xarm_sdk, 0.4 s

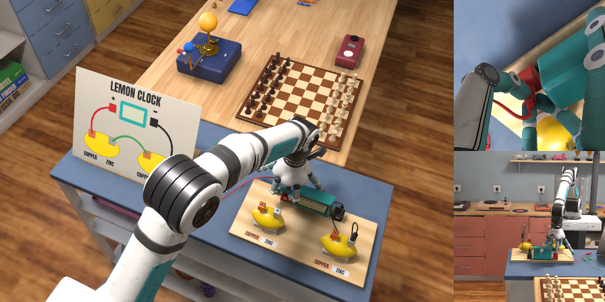R 644 -176 66, 0 0 -100, -100 -2 0, 7, tips 0 -12 132, 94 -31 144, 7 10 132, -6 9 132, -100 -33 140. Base. Camera 40 -263 1008, 55 26 -79, 42 -91 0
arm.set_servo_cartesian([643.9, -175.9, 66.0, -179.9, -0.3, -89.0])
arm.set_gripper_position(40)
arm.move_thumb(0.0, -11.7, 132.0)
arm.move_index(93.9, -30.5, 143.5)
arm.move_middle(7.5, 9.8, 132.2)
arm.move_ring(-6.3, 9.1, 132.0)
arm.move_little(-100.0, -32.6, 139.9)
base.move(0.0, 0.0, 0.0)

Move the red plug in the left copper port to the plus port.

arm.set_servo_cartesian([643.6, -175.8, 51.3, -180.1, -0.1, -89.0])
arm.set_gripper_position(0)
arm.move_thumb(0.0, 2.2, 119.5)
arm.move_index(93.8, -30.4, 143.6)
arm.move_middle(0.0, -2.1, 122.2)
arm.move_ring(1.0, -1.0, 122.4)
arm.move_little(-100.0, -32.5, 140.1)
base.move(-0.2, -0.1, 0.0)
